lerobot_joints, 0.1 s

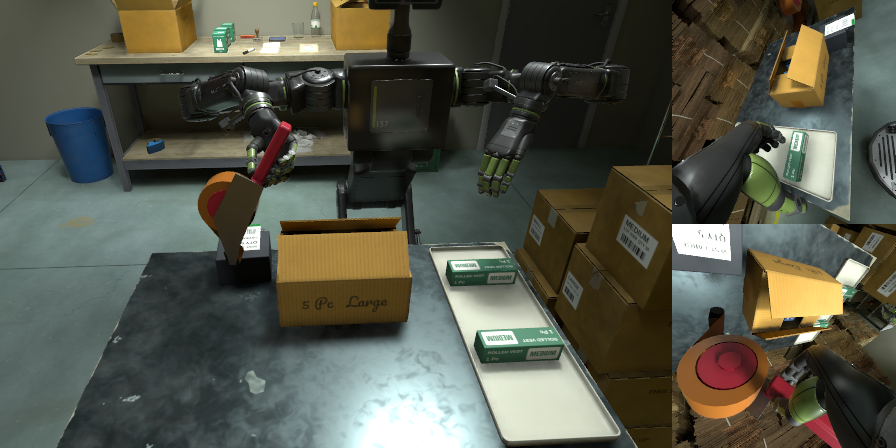R joints 75 80 -53 119 79 -58 -99, 521 -340 306, 96 -20 -19, 2 72 -69, 16, tips 16 29 124, 19 62 126, 4 59 126, -12 55 121, -27 55 109. L joints 105 58 -87 119 98 -72 14, 407 166 224, -10 10 -99, -65 75 14, 84, tips 15 3 125, 21 -96 125, 4 -97 125, -12 -97 122, -28 -97 106. Torso joints 370. Base. Camera 1307 -255 680, -85 6 -53, 7 100 0
{"right_j1.pos": 75.0, "right_j2.pos": 79.8, "right_j3.pos": -53.5, "right_j4.pos": 118.9, "right_j5.pos": 78.7, "right_j6.pos": -58.0, "right_j7.pos": -99.3, "right_grip.pos": 17, "right_thumb_x.pos": 16.0, "right_thumb_y.pos": 29.3, "right_thumb_z.pos": 124.4, "right_index_x.pos": 18.6, "right_index_y.pos": 61.5, "right_index_z.pos": 126.3, "right_middle_x.pos": 4.4, "right_middle_y.pos": 59.1, "right_middle_z.pos": 125.6, "right_ring_x.pos": -12.0, "right_ring_y.pos": 55.0, "right_ring_z.pos": 121.3, "right_little_x.pos": -27.0, "right_little_y.pos": 54.6, "right_little_z.pos": 108.5, "left_j1.pos": 104.7, "left_j2.pos": 57.8, "left_j3.pos": -86.6, "left_j4.pos": 118.7, "left_j5.pos": 98.5, "left_j6.pos": -72.1, "left_j7.pos": 13.8, "left_grip.pos": 88, "left_thumb_x.pos": 15.3, "left_thumb_y.pos": 2.9, "left_thumb_z.pos": 124.5, "left_index_x.pos": 21.3, "left_index_y.pos": -95.9, "left_index_z.pos": 125.4, "left_middle_x.pos": 4.1, "left_middle_y.pos": -96.6, "left_middle_z.pos": 125.4, "left_ring_x.pos": -12.3, "left_ring_y.pos": -96.9, "left_ring_z.pos": 121.5, "left_little_x.pos": -27.7, "left_little_y.pos": -97.2, "left_little_z.pos": 105.9, "t1.pos": 370.3, "forward.pos": 0.0, "left.pos": 0.0, "turn_left.pos": 0.0}

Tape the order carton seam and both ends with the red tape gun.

{"right_j1.pos": 74.9, "right_j2.pos": 80.0, "right_j3.pos": -53.5, "right_j4.pos": 118.7, "right_j5.pos": 78.8, "right_j6.pos": -58.1, "right_j7.pos": -99.8, "right_grip.pos": 1, "right_thumb_x.pos": 9.0, "right_thumb_y.pos": 59.1, "right_thumb_z.pos": 111.5, "right_index_x.pos": 19.4, "right_index_y.pos": 38.3, "right_index_z.pos": 116.1, "right_middle_x.pos": 4.8, "right_middle_y.pos": 54.0, "right_middle_z.pos": 122.9, "right_ring_x.pos": -12.1, "right_ring_y.pos": 52.0, "right_ring_z.pos": 119.6, "right_little_x.pos": -27.1, "right_little_y.pos": 53.7, "right_little_z.pos": 108.6, "left_j1.pos": 104.8, "left_j2.pos": 57.4, "left_j3.pos": -86.6, "left_j4.pos": 118.6, "left_j5.pos": 98.4, "left_j6.pos": -72.1, "left_j7.pos": 14.1, "left_grip.pos": 87, "left_thumb_x.pos": 15.3, "left_thumb_y.pos": 2.3, "left_thumb_z.pos": 124.1, "left_index_x.pos": 21.7, "left_index_y.pos": -95.4, "left_index_z.pos": 125.3, "left_middle_x.pos": 4.2, "left_middle_y.pos": -96.0, "left_middle_z.pos": 125.4, "left_ring_x.pos": -12.3, "left_ring_y.pos": -97.1, "left_ring_z.pos": 121.5, "left_little_x.pos": -27.6, "left_little_y.pos": -97.1, "left_little_z.pos": 105.5, "t1.pos": 370.4, "forward.pos": -10.2, "left.pos": 24.5, "turn_left.pos": 0.1}
